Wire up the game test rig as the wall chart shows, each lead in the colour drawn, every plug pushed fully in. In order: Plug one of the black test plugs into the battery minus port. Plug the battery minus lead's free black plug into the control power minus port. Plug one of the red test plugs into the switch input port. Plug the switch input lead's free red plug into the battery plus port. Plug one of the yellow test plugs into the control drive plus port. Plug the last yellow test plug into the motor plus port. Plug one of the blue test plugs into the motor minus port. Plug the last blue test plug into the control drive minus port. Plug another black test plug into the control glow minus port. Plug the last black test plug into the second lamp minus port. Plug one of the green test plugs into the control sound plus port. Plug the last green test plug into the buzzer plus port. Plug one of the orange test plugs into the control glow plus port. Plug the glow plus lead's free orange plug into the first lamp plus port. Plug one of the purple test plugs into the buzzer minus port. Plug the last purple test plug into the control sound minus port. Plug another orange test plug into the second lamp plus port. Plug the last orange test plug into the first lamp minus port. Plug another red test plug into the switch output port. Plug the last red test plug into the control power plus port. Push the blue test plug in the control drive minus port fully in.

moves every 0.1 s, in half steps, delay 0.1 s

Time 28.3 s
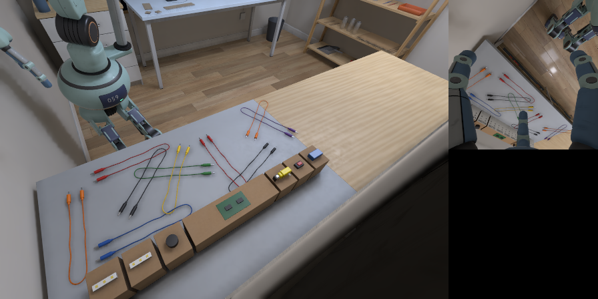C550 R363586378500600501560499580142t500418647i571541647m429541647e365504462

hold
B503502497
B511507490
B522514480
B533520470
B542525463
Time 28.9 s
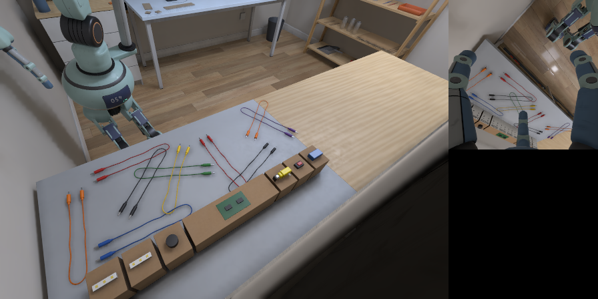C550 R366586377500600501563499577142t500418647i571541647m429541647e370504462

B549528457
B553531453
B554531451
B553531452
B550529455
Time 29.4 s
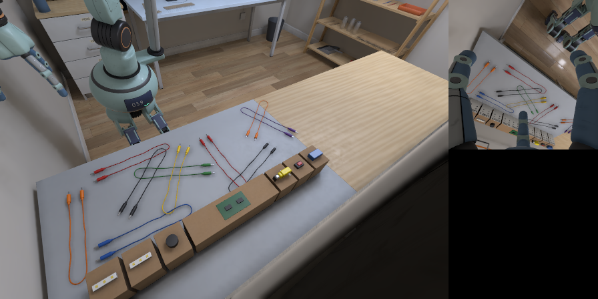C550 R382586371500600501577499564142t500418647i571541647m429541647e402504453

B544526460
B537522466
B528516475
B517510484
hold
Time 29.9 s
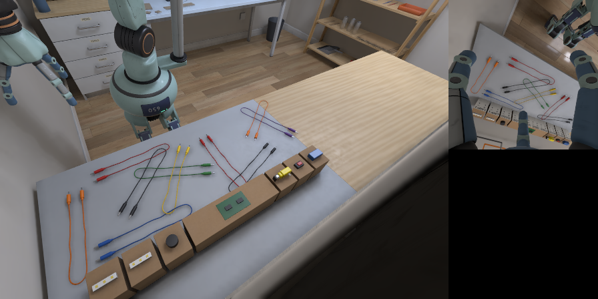C550 R390586366500600501583499555142t500418647i571541647m429541647e419504446

hold
hold
hold
hold
hold
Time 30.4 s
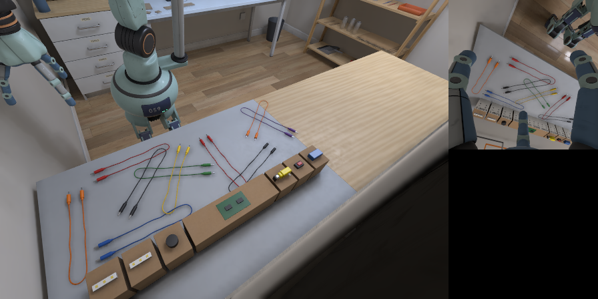C550 R390586366500600501584499555142t500418647i571541647m429541647e420504445

hold
R525488504499502498500
R557478507496506497500
R587478513490512494500
R607486516485516490500
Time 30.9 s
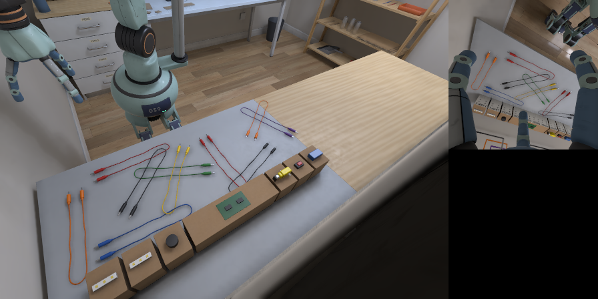C550 R401582368502600497586500551142t500418647i571541647m429541647e423503452

R614492516482520485500
R614494516481524483500
R615496518482524480500
R617498517481524478500
R617500517483526477500
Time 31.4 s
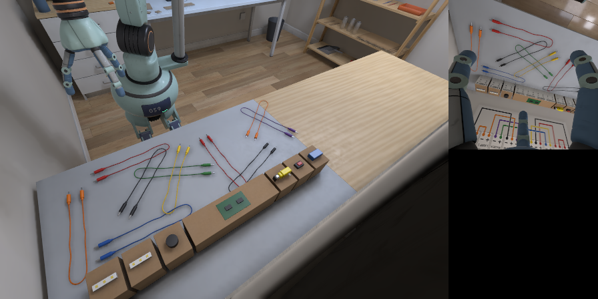C550 R429581371512597481594495534142t500418647i571541647m429541647e425501467

R615502518483524477500
R617502517483522477500
R614502516486520478500
R605504515488516479500
R592504513490512483500
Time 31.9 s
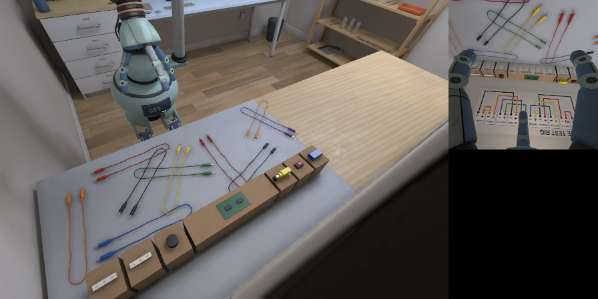C550 R460581375523590463597482515142t500418647i571541647m429541647e418501477

R572504510496508489500
R550502507498504492500
R526500502
hold
hold
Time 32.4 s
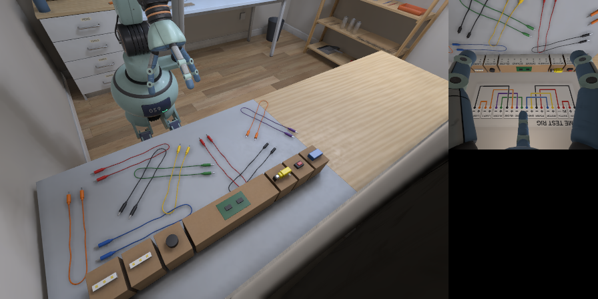C550 R474582377527587458596475510142t500418647i571541647m429541647e414501474

hold
R520492516501500502500
R543482536505498504500
R566486553509496509500
R582494564516494512500
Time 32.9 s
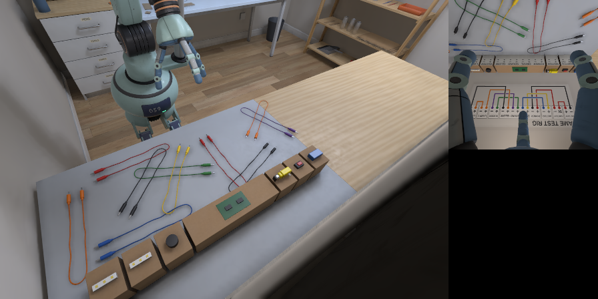C550 R480579382525588460597477511142t500418647i571541647m429541647e412501473

R592500570520494516500
R593504572521492518500
R593508572523492517500
R592510570525492516500
R592510570525490516500
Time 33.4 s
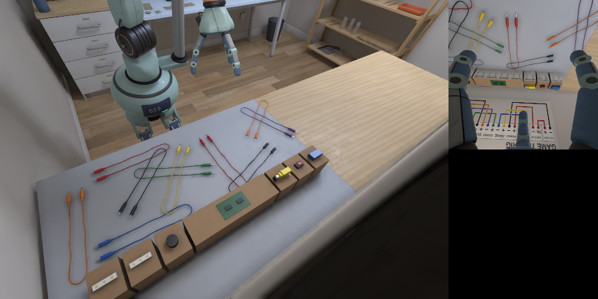C550 R504580401513597478599490513142t500418647i571541647m429541647e421501459

R592512570525490516500
R593512572525492516500
R589514569524492514500
R579514564519492510500
R569512553516494507500
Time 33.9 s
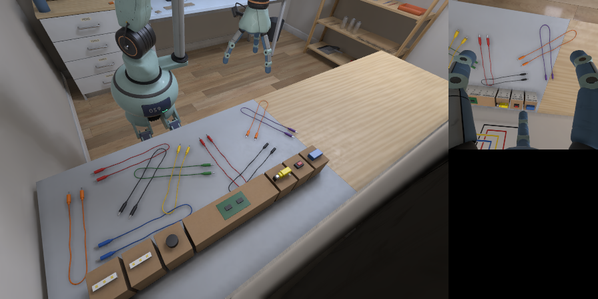C550 R530583423498600500598502521142t500418647i571541647m429541647e449510449

R551508542510496506500
R537506530505498502500
R518504515
R505502504502500499500
hold
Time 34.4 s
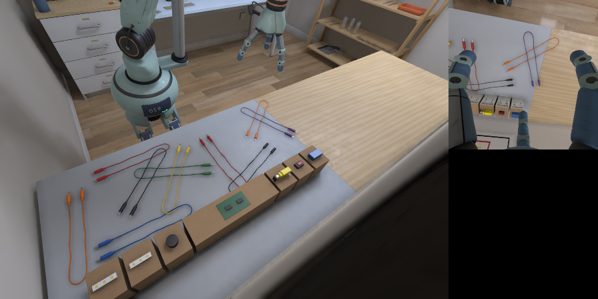C550 R539584430495600505597504523142t500418647i571541647m429541647e458514449

hold
hold
hold
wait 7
R505510476502502499500t500512500i490494500m510494500
R511526450503504496500
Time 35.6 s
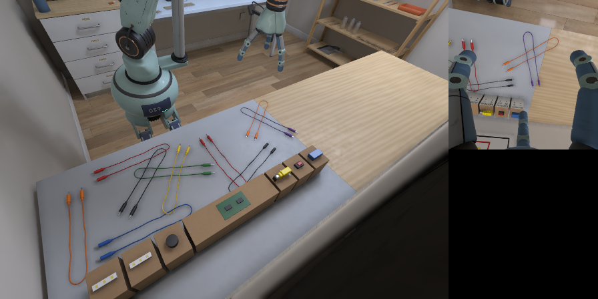C550 R539585428496600506598503522142t500421647i568539647m432539647e459514448

R516550429506508494500t500510499i491495499m509495499
R517570420510514490500t500507499i491495499m509495499
R518580417511516487500t500506500i490494500m510495500
R516582418513518486500t500506500i489494500m511494500
R517584420516518487500t500506500i489494500m511494500
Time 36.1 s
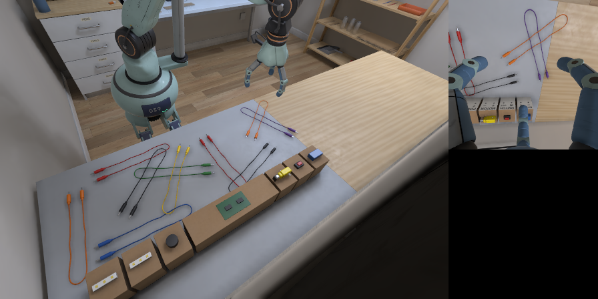C550 R544603407506599515599493509106t500436647i552530647m448530647e465522437

R518584421516518487500t500507500i490494500m510494500
R518588421516518487500t500508500i490494500m510494500
R517588424516518487500t500508500i490494496m510494496
R517590424516518489500t500509500i490494492m510494492
R517586428515516489500t500509500i488493487m512493487
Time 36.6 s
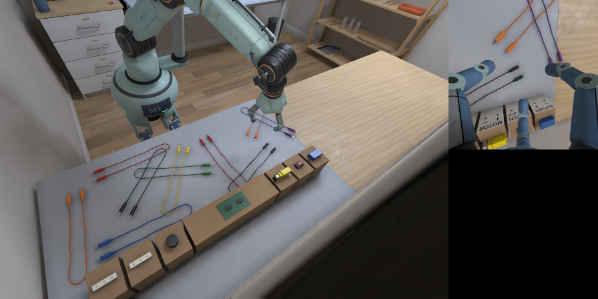C550 R548624389518595527598483493077t500447646i537521644m463522644e471535423

R518584437513514490500t500511497i490494490m510494490
R517574449511512491500t500512492i490495494m510494494
R513558465t500512489i491495498m509495498
R510542481503504496500t500512489i495497499m505497499
R505520493t500510494i495497500m505497500
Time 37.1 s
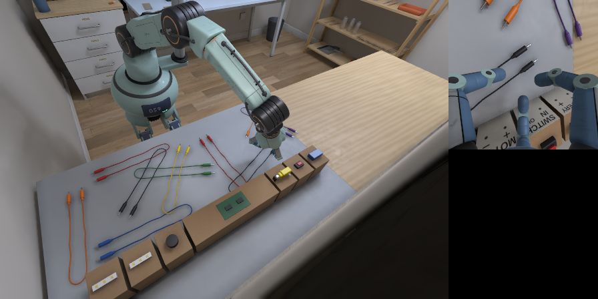C550 R553643375527590534596479482041t500465637i521513633m479512633e476556410

R502506499t500508497
Rt500506499
Rt500505500
Rt500504500
Rt500503499i498498498m502499498
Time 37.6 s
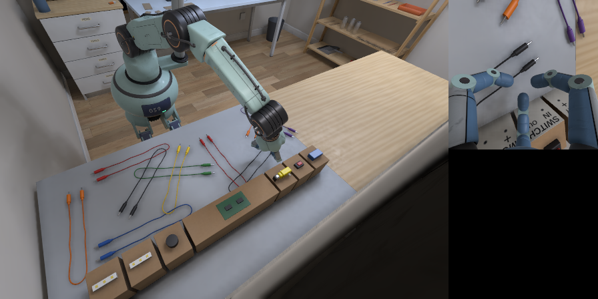C550 R553645375528590534596478481027t500477633i518510633m482510633e476558409

Rt500503500i499500500m501500500
Rt500502499i496498498m504498498
Rt500505497i493496496m507496496
Rt500501500i501500500m499500500
Rt500499501i503502502
Rt500498502
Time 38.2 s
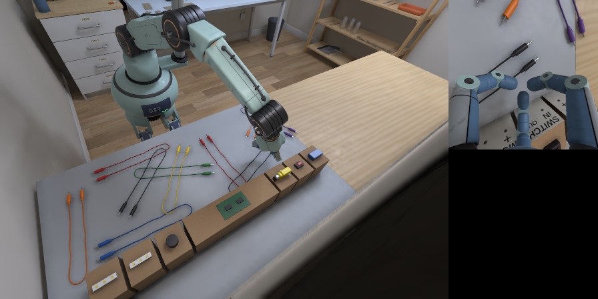C550 R553645375528590534596478481018t500482631i514508631m486508631e476558409

hold
hold
R512526509492498507500
R522548520486496512500
R522550520489498509500
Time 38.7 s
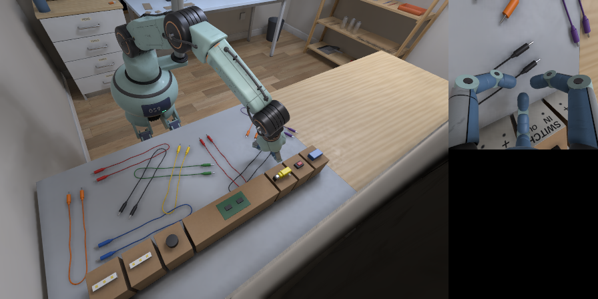C550 R555650377523593530597481483024t500480633i517510633m483510632e479561411

R512536514
R506524506
R503518505
R503512505
R502506503
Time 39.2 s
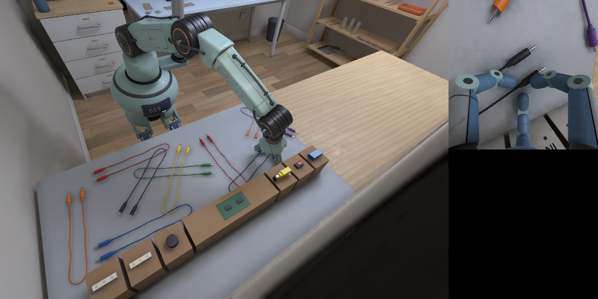C550 R557657379522593528597482483023t500480633i517510632m483510632e481564411

hold
Ri501500501
hold
hold
hold
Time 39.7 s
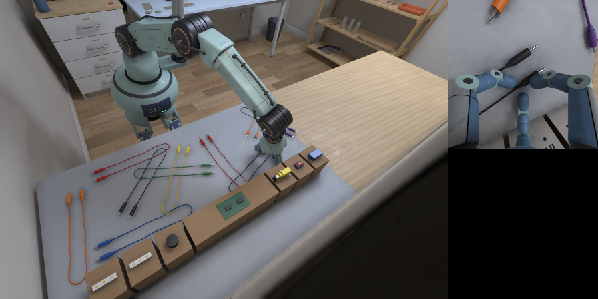C550 R557657379522593528597482484023t500480632i517510632m483510632e481564412

Rt500505501i497498501m504498501
R500506500
Rt500505500i496498501m504498500
Rt500505500i496498501m505497500
Rt500505500m505497500
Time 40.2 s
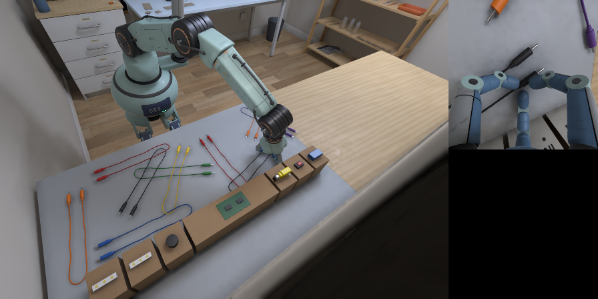C550 R558656379522593528597482483015t500486633i515509632m487507633e481564412

Rt500504500i496498501
Rt500500499i496497500m505497499
Rt500499499i495497500m505497500
hold
Rt500503498i498499499m501499498
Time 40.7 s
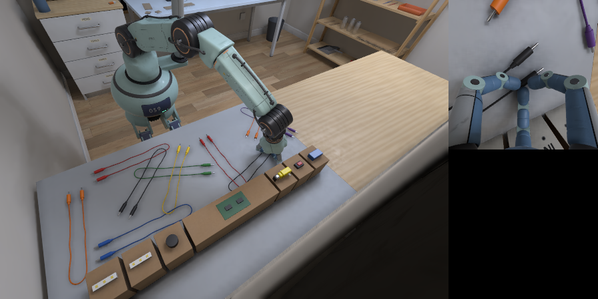C550 R558656379523593528597481483009t500486633i513507632m493504634e481564412

Rt500506497i496498497m504498495
hold
Ri497498499
R500506500
hold
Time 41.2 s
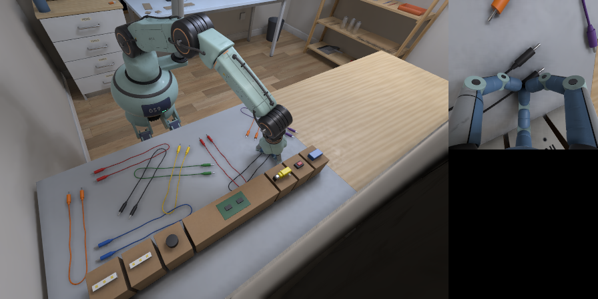C550 R557657379522593528597482483005t500489632i510506629m493505633e481564411

hold
hold
hold
hold
hold
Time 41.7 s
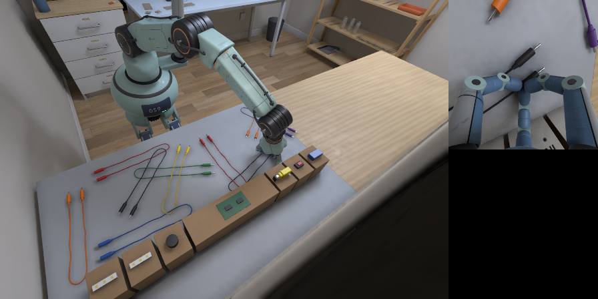C550 R557657379522593528597482483004t500489632i509505628m493506633e481564412

hold
hold
hold
hold
hold
hold
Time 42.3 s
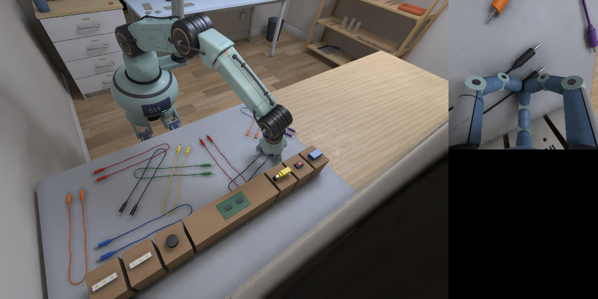C550 R557657379522593528597482483004t500489632i509505628m493506633e481564412

R500502500
R500500500
R500492500
R500484500t500503499i501501502m503496497
R500474500t500502499
R500468500
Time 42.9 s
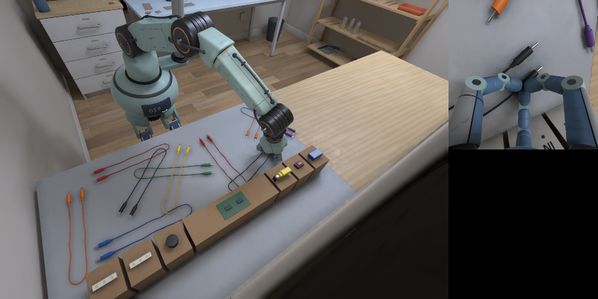C550 R557654379522593528597482483004t500490632i510506630m493506633e481562412

R500464500
R498464501
R498474501
R500488500
hold
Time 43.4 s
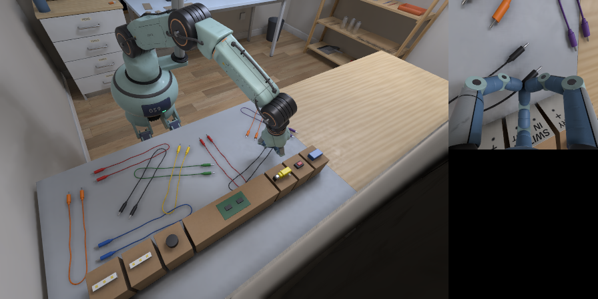C550 R557647379522593528597482483005t500490632i510506630m493506633e480558413

hold
R500500500
R506494506497506504500t500504498i498499500m505495496
R515482515495516507500t500504497i498498499m506495495
R521480521491532512500
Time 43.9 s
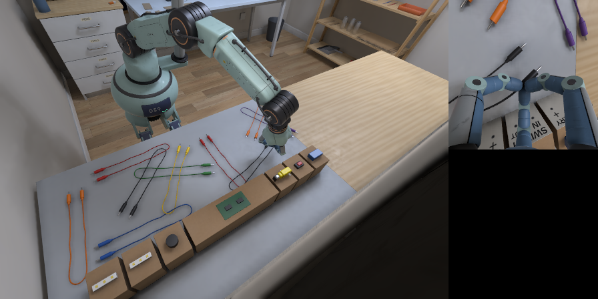C550 R558645380521594526597484480004t500490632i510506630m493506633e480558414

R523488524486552519500
R521494521481566520500t500505497i498499499m506494494
R520496519480572513500m507494494
R520496519480574509500t500506497i497499499m508493493
R520500519480572502500t500507496i496498498m509493492
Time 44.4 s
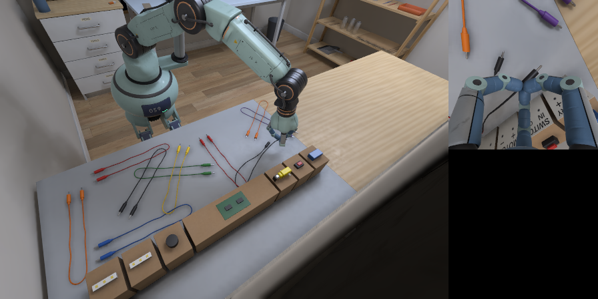C550 R563643385515599502574490434003t500490632i508504629m494506633e483551423

R519502517481572495500m509492492
R519502517480572488500i496498498
R520502516483572482500
R520502516486570476500
R518504513488566470500
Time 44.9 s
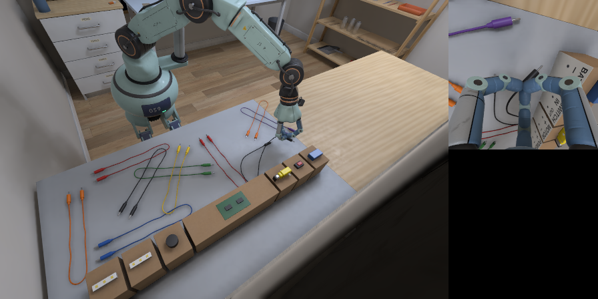C550 R569643388516596475516473405001t500491632i507504629m494506633e486546432

R522506511492566465500
R524506510496560463500
R521508504498552464500
R520508498501538469500
R520510491502526478500
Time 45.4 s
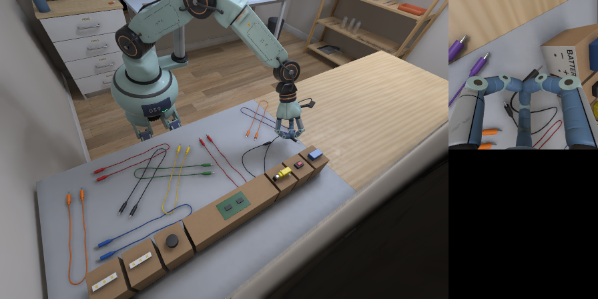C550 R576645390527587458454474415001t500491632i507503629m494506633e488545437

R515508489500514488500
R508504493t500505497i498500499m507493494
hold
hold
R506500490497504504500
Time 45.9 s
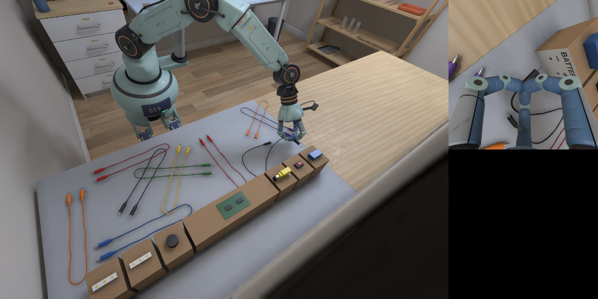C550 R578646388529585457447477418002t500491632i507504629m494506633e489547437

R514502481496506509500
R518504479495506512500
R515502482496506509500
R507504487498504505500
R499506489
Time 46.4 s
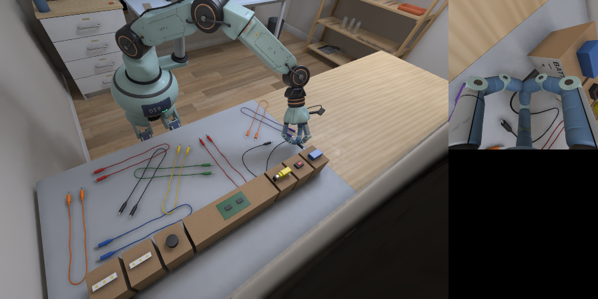C550 R581647384520586453445470422002t500491632i507504629m494506633e493554437

R497508490
R498508492
R499506494
R497506495
R502502495
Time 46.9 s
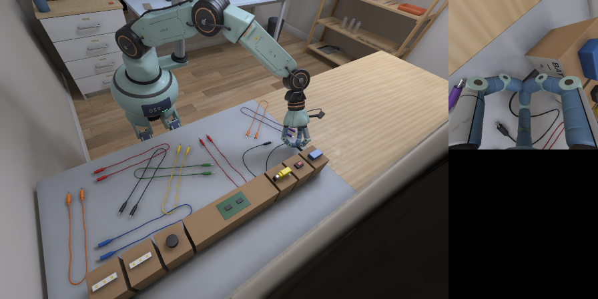C550 R580648381520586453445470422002t500491632i507504629m494506633e493556435

R506498494
R508496493
R507496492i497499499m508493493
R505498493t500506496i496499498m509492492
Rt500507496i496498498m510492492
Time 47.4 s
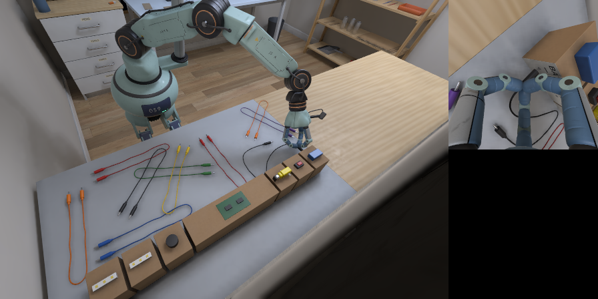C550 R581648380520586453445470422001t500491632i507503629m494506633e494558435

hold
Rt500507495
R501500497497500499500t500509494i493497496m512490489
R502500495491500496500t500514490i487494490m519487482
R503502494485500490500t500517487i484492486m522485477
